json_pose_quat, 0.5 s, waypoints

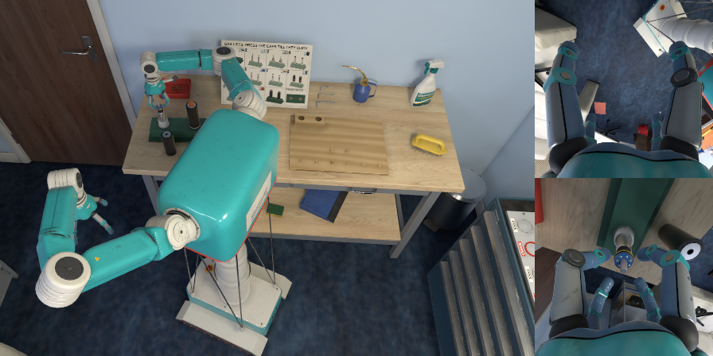R 505 -354 194, 0 1 -100, 0 100 1, 47, tips 0 -31 123, 31 0 123, 0 30 123, -30 0 123. L 291 307 391, 0 1 -100, 1 -100 -1, 126, tips 0 73 123, 73 0 123, 0 -73 123, -73 0 123. Base. Camera -418 675 1552, 21 -53 -83, -91 -40 3
{"right": {"position": [0.505, -0.354, 0.194], "rotation": [0.001, 0.000, 1.000, 0.003], "gripper": 0.047, "thumb": [0.000, -0.031, 0.123], "index": [0.031, 0.000, 0.123], "middle": [0.000, 0.030, 0.123], "ring": [-0.030, 0.000, 0.123]}, "left": {"position": [0.291, 0.307, 0.391], "rotation": [0.004, -1.000, -0.004, -0.001], "gripper": 0.126, "thumb": [0.000, 0.073, 0.123], "index": [0.073, 0.000, 0.123], "middle": [0.000, -0.073, 0.123], "ring": [-0.073, 0.000, 0.123]}, "base": [0.000, 0.000, 0.000]}

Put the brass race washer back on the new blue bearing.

{"right": {"position": [0.460, -0.384, 0.227], "gripper": 0.048, "thumb": [0.000, -0.030, 0.123], "ring": [-0.029, 0.000, 0.123]}}
